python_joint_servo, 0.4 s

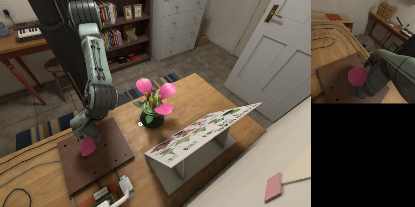R joints 59 39 42 -27 -94 142, 302 -570 925, 11 -25 -96, -96 24 -17, 55, tips 19 6 149, 19 106 150, 8 53 89, -13 48 79. Torso joints 829. Base. Camera 591 -754 1470, -10 62 -78, 98 21 4
arm.servo_j([1.022, 0.676, 0.736, -0.464, -1.639, 2.474])
arm.gripper.move(0.055)
arm.move_thumb(0.019, 0.006, 0.149)
arm.move_index(0.019, 0.106, 0.150)
arm.move_middle(0.008, 0.053, 0.089)
arm.move_ring(-0.013, 0.048, 0.079)
torso.move(0.829)
base.move(0.000, 0.000, 0.000)

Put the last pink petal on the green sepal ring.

arm.servo_j([1.023, 0.685, 0.697, -0.463, -1.612, 2.487])
arm.gripper.move(0.051)
arm.move_thumb(0.019, 0.009, 0.149)
arm.move_index(0.019, 0.102, 0.150)
arm.move_middle(0.008, 0.053, 0.090)
